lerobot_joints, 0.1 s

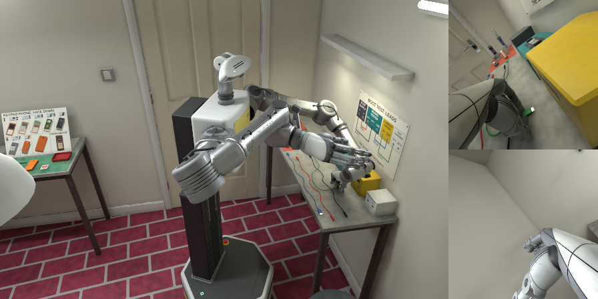R joints 95 96 -59 143 -138 83 -17, 552 -279 1398, 89 42 -19, 44 -89 12, 104, tips 9 -10 133, 25 112 135, 7 113 135, -11 113 131. L joints 67 39 -93 69 -104 97 -12, 560 278 801, 0 5 -100, 50 -87 -4, 0, tips 18 -43 121, 18 -67 122, 7 -48 72, -11 -45 64. Torso joints 791. Base. Camera 486 -1120 1894, -32 78 -53, 94 35 -5
{"right_j1.pos": 95.4, "right_j2.pos": 95.8, "right_j3.pos": -59.3, "right_j4.pos": 142.9, "right_j5.pos": -138.4, "right_j6.pos": 83.2, "right_j7.pos": -16.5, "right_grip.pos": 100, "right_thumb_x.pos": 8.8, "right_thumb_y.pos": -9.9, "right_thumb_z.pos": 133.1, "right_index_x.pos": 24.9, "right_index_y.pos": 112.2, "right_index_z.pos": 134.9, "right_middle_x.pos": 6.5, "right_middle_y.pos": 112.7, "right_middle_z.pos": 135.3, "right_ring_x.pos": -11.4, "right_ring_y.pos": 113.1, "right_ring_z.pos": 131.3, "left_j1.pos": 66.7, "left_j2.pos": 38.9, "left_j3.pos": -93.1, "left_j4.pos": 68.9, "left_j5.pos": -104.5, "left_j6.pos": 97.0, "left_j7.pos": -12.2, "left_grip.pos": 0, "left_thumb_x.pos": 18.5, "left_thumb_y.pos": -42.6, "left_thumb_z.pos": 121.0, "left_index_x.pos": 18.4, "left_index_y.pos": -66.9, "left_index_z.pos": 122.1, "left_middle_x.pos": 7.1, "left_middle_y.pos": -47.6, "left_middle_z.pos": 71.5, "left_ring_x.pos": -10.6, "left_ring_y.pos": -44.8, "left_ring_z.pos": 63.6, "t1.pos": 790.5, "forward.pos": 0.0, "left.pos": 0.0, "turn_left.pos": 0.0}

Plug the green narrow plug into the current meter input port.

{"right_j1.pos": 95.4, "right_j2.pos": 95.7, "right_j3.pos": -59.3, "right_j4.pos": 142.8, "right_j5.pos": -138.4, "right_j6.pos": 83.2, "right_j7.pos": -16.6, "right_grip.pos": 100, "right_thumb_x.pos": 8.8, "right_thumb_y.pos": -9.9, "right_thumb_z.pos": 133.1, "right_index_x.pos": 24.9, "right_index_y.pos": 112.2, "right_index_z.pos": 134.9, "right_middle_x.pos": 6.5, "right_middle_y.pos": 112.7, "right_middle_z.pos": 135.4, "right_ring_x.pos": -11.4, "right_ring_y.pos": 113.0, "right_ring_z.pos": 131.4, "left_j1.pos": 66.4, "left_j2.pos": 38.7, "left_j3.pos": -93.0, "left_j4.pos": 68.5, "left_j5.pos": -104.5, "left_j6.pos": 96.5, "left_j7.pos": -12.5, "left_grip.pos": 0, "left_thumb_x.pos": 20.3, "left_thumb_y.pos": -60.0, "left_thumb_z.pos": 113.2, "left_index_x.pos": 22.3, "left_index_y.pos": -48.5, "left_index_z.pos": 113.5, "left_middle_x.pos": 7.1, "left_middle_y.pos": -48.6, "left_middle_z.pos": 69.5, "left_ring_x.pos": -10.6, "left_ring_y.pos": -45.8, "left_ring_z.pos": 61.6, "t1.pos": 790.2, "forward.pos": -0.1, "left.pos": 0.0, "turn_left.pos": 0.0}
